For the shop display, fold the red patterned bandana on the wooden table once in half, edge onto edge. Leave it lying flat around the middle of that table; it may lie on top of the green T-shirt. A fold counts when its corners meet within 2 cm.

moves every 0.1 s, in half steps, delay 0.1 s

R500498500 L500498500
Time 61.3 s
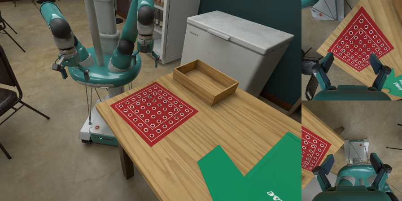C542 R420624415500600500401500516096e384571477 L500618439500600500599500484096e495552510

R501498502499496498500 L499498496
R503500500497488497500 L499502490500502500500
R507500499496478495500 L495504483500504500500
R510502499498472494495 L495506476500506500495
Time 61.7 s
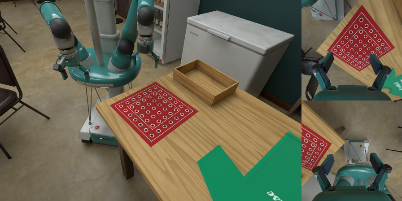C542 R421624415502600499400502510096e384570478 L500618437500600500599500483096e496552509

R510504499496468493500 L495508470500506500500
R511506501495466494494 L495510470500506500494
R511506501493464492500 L495510470500506500500
R513506499495464491494 L494510468500506500494
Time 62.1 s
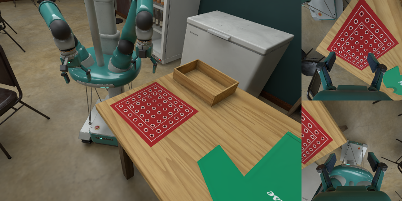C542 R423626415508600496402507482086e382569479 L498621430500600501598500479086e496554501

R510506499496466493500 L494512468497506500500
R511508501496466493492 L494512468497506500492
R513508499493464492500 L495512470500506500500
R513508499493464492491 L495514470500506500491
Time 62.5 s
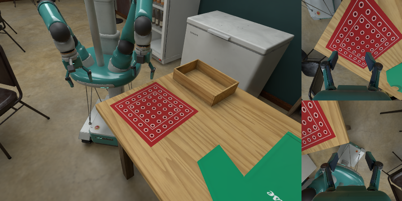C542 R426628415514599496410511457073e381568479 L497624423500600500597500474073e495556494

R511510501496466493500 L494516468500506500500
R511510501496466493491 L495516470500506500491
R511510501495466491500 L495514470500506500500
R510510499493464492490 L495516470498506501490
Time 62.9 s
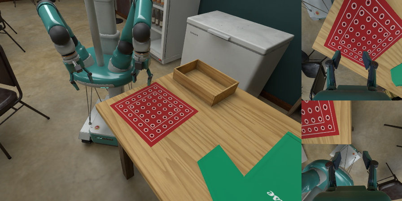C542 R428631414521598497425514435059e380569478 L496628416500600501595500470059e495558487

R510510502495464494500 L495516470497506500500
R511512501496466493490 L495518473499506498490
R511510501495466491500 L495518473500506500500
R510510499495464491491 L495518473500506500491
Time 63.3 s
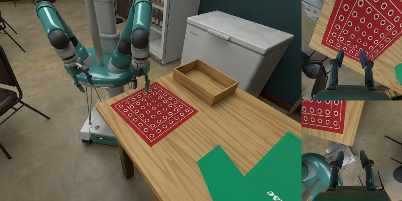C542 R430634414527596499445515418044e380570477 L495632410500600500594500466044e494561481

R510510502495464494500 L495518473500506500500
R510512502495466494493 L496518474500506500493
R508512501495466491500 L495520476500506500500
R508510501495464491494 L496520477497506500494
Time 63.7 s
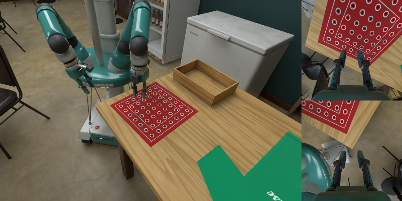C542 R432637414532595504469514406032e380572475 L494637404500600501592500461032e494564474

R508510501495464491500 L496520477497506500500
R510510502495466494496 L497520479500506500496
R507510502495466494500 L496522480500506500500
R506508500496464493500 L496522480500506500500
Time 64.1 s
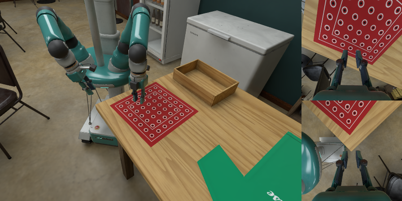C542 R434639414535593509495511401023e380575472 L493642399500600500590500457023e493568469

R506510500495464491500 L497520481500506500500
R507510502495464491497 L498522483500506500497
R507508502495466494500 L497522484500506500500
R507508502495466494500 L497522487497506500500
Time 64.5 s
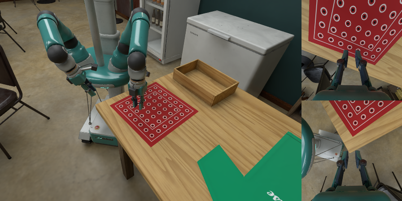C542 R435642414537592515522507403020e382579469 L492647395500600501588500453020e492571465

R505508503495464491500 L498522489497506500500
R504508502495464491500 L496522490500506500500
R503506500495468494500 L498522491
R503506500496474495500 L499522493500504500500
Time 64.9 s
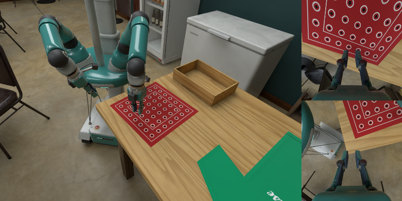C542 R436644414538590520544502410020e383582467 L491652393500600500587500450020e492573463

R501504502497482497500 L500526494
R501504502 L499532496
R501502502 L499526496
L499512498
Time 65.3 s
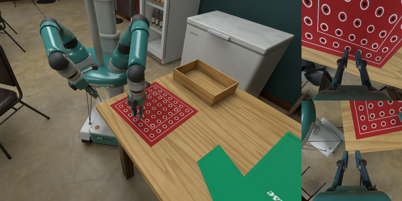C542 R437645414537590523553500415020e384585465 L491659391500600500586500449020e492577459

hold
hold
R500498500
hold
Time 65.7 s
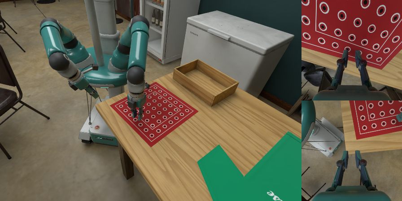C542 R437645414537590523553500415020e384585465 L491659391500600500586500449020e492577459

hold
R500496503 L500494503
hold
hold
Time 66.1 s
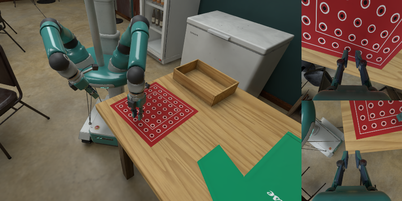C542 R437645415537590523553500415020e384584465 L491659391500600500586500449020e492577459

R500496500
hold
L501500502
L502514499
